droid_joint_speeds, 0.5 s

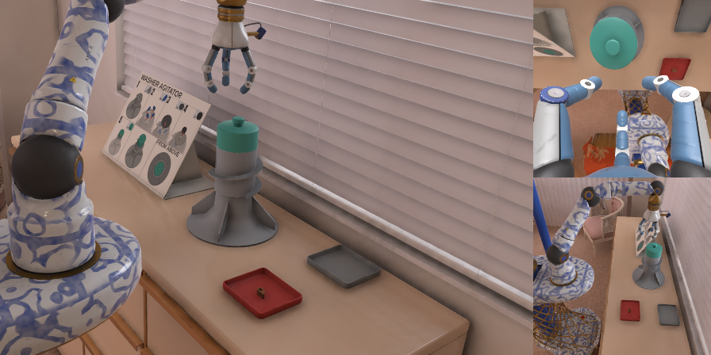R joints -51 39 -58 63 32 93 120, 549 184 392, 0 0 -100, -48 -88 0, 64, tips 0 -40 147, 34 20 147, -34 20 146. Torso joints 533. Base. Camera -245 -929 741, 59 71 -39, 78 -62 7

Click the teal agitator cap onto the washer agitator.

done
